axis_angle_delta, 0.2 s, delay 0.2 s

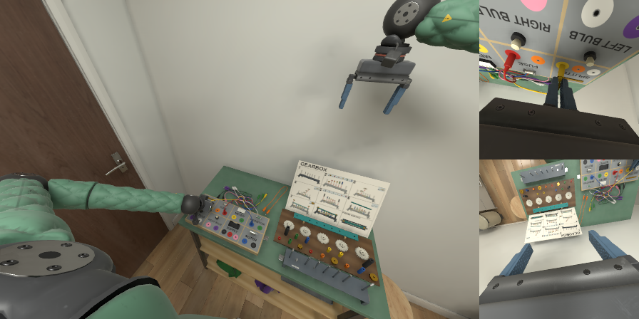R 724 -150 648, 0 0 -100, 0 100 0, 110. L 591 387 70, 64 -2 -77, 5 100 1, 6. Camera 138 32 828, 73 28 -63, 36 -93 0

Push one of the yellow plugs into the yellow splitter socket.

right position: 0.6 4.9 -5.9; rotation: 0.00 0.98 -0.20 2.3; gripper: 8.6
left position: 0.0 0.0 0.0; rotation: -0.35 0.94 0.00 1.6; gripper: 2.1
